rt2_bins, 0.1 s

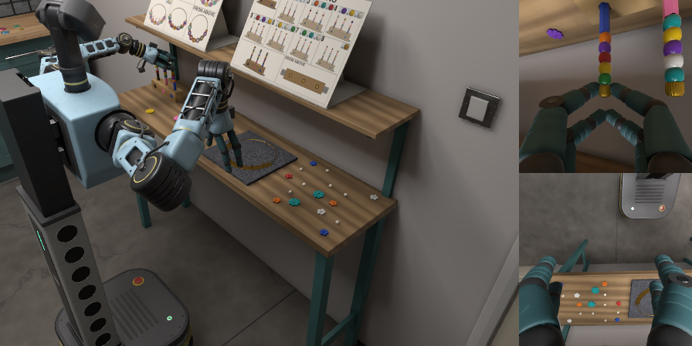R 250 -350 1072, 0 0 -100, 0 100 0, 112, tips 19 -66 131, 19 66 131, -19 66 131, -19 -66 131. L 626 478 972, 80 -34 -49, 38 92 -1, 8, tips 18 11 131, 19 -13 131, -19 -6 128, -19 7 129. Base. Camera -314 -1143 1706, 54 61 -58, 75 -66 1

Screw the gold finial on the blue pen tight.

0 128 128 128 128 128 128 0 128 128 128 128 128 128 128 128 128 128 128 128 128 128 128 128 128 125 255 128 128 128 128 127 128 128 128 128 128 128 128 128 128 128
